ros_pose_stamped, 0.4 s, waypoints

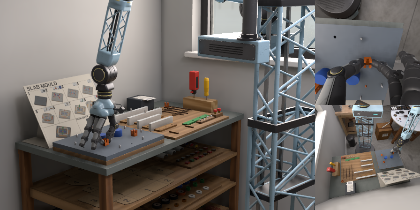R 454 492 933, 0 2 -100, -21 98 2, 15, tips 0 -20 175, 30 95 176, 0 18 177, -30 102 174. Base. Camera -1215 1608 1543, 75 -63 -23, -64 -76 -1
pose: {position: {x: 0.4540, y: 0.4923, z: 0.9327}, orientation: {x: -0.103, y: 0.995, z: 0.012, w: 0.004}}
gripper: {position: 0.0146}
thumb: {thumb_x: 0.0000, thumb_y: -0.0199, thumb_z: 0.1749}
index: {index_x: 0.0303, index_y: 0.0950, index_z: 0.1759}
middle: {middle_x: 0.0000, middle_y: 0.0180, middle_z: 0.1774}
ring: {ring_x: -0.0303, ring_y: 0.1017, ring_z: 0.1741}
base: {forward: 0.0000, left: 0.0000, turn_left: 0.000}

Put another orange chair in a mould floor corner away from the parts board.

pose: {position: {x: 0.4540, y: 0.4927, z: 0.9264}, orientation: {x: -0.104, y: 0.995, z: 0.011, w: 0.001}}
gripper: {position: 0.0000}
thumb: {thumb_x: 0.0000, thumb_y: -0.0039, thumb_z: 0.1689}
index: {index_x: 0.0303, index_y: 0.0949, index_z: 0.1759}
middle: {middle_x: 0.0000, middle_y: -0.0091, middle_z: 0.1644}
ring: {ring_x: -0.0303, ring_y: 0.1077, ring_z: 0.1697}
base: {forward: 0.0003, left: 0.0000, turn_left: -0.001}
